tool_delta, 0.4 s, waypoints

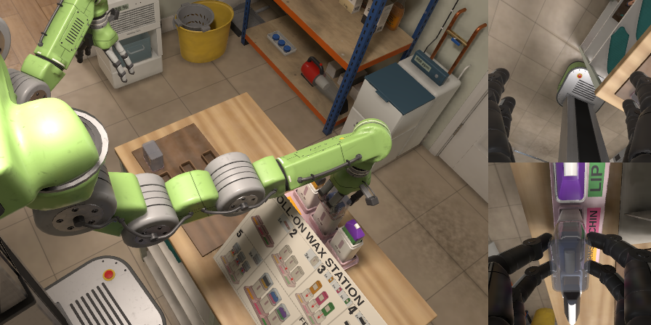R 337 964 569, 0 100 0, -88 0 -47, 33, tips 18 -24 145, 18 25 146, -18 25 146, -18 -24 145. L -306 938 963, 0 100 0, 90 0 -43, 126, tips 18 74 147, 18 -74 147, -18 -74 147, -18 74 147. Base. Camera 1133, 8 82 57, 100 -10 0

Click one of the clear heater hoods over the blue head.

R500503510500500500485t500531484i500454474m500454474r500544475 L500499500500500500500 B500500500
